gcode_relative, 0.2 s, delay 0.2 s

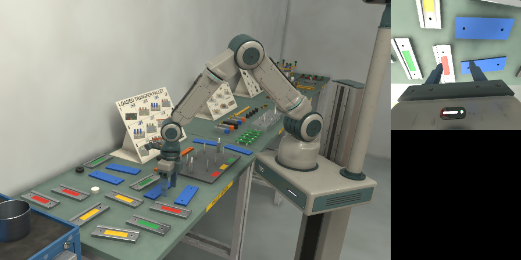R 555 -67 68, -1 0 -100, -69 -73 1, 66. Base. Camera 944 1000 691, -38 -86 -33, -92 39 7

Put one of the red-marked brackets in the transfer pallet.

G91 G1 X3.9 Y4.6 Z-5.7
